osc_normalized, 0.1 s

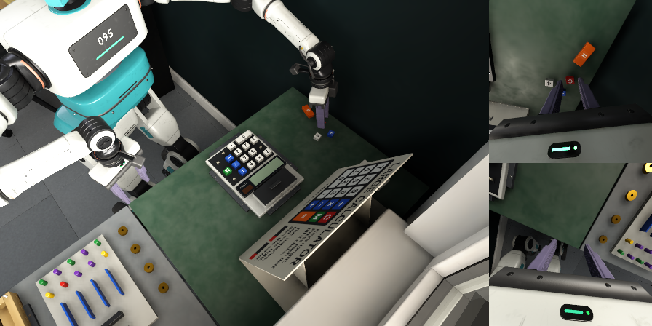R 320 -220 87, 0 0 -100, 0 -100 0, 70. L 664 319 33, 20 4 -98, -18 98 0, 38. Base. Camera 830 -403 905, -30 43 -85, 85 52 -3

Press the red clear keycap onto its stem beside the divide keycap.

[0.000, 0.000, 0.000, 0.000, 0.000, 0.000, -0.09, 0.000, 0.002, -0.023, 0.000, 0.000, 0.000, 0.40, 0.000, 0.000, 0.000]
